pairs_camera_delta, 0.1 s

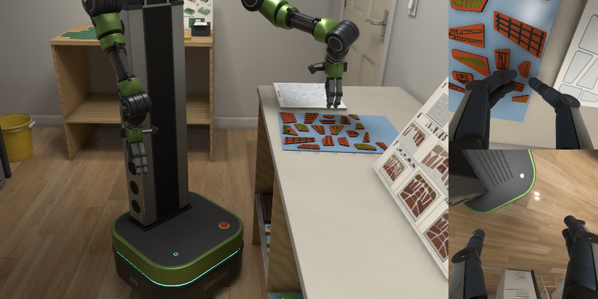R -311 51 1499, 1 96 30, 44 26 -86, 126, tips 0 -75 146, 12 74 147, -12 74 147. L 356 -159 1422, 3 92 40, -3 -40 92, 19, tips 0 17 144, 12 -19 146, -12 -19 146. Base. Camera 1347, 1 -90 -43

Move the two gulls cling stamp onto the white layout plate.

R: position x=+0 y=+0 z=+0 index index_x=+0 index_y=+0 index_z=+0 middle middle_x=+0 middle_y=+0 middle_z=+0 | L: position x=-1 y=+13 z=+10 rotation rx=+1.9 ry=+2.5 rz=+3.2 grip=+2 thumb thumb_x=+0 thumb_y=+3 thumb_z=+1 index index_x=+0 index_y=-1 index_z=+1 middle middle_x=+0 middle_y=-1 middle_z=+1 | base forward=+0 left=+0 turn_left=+0.0
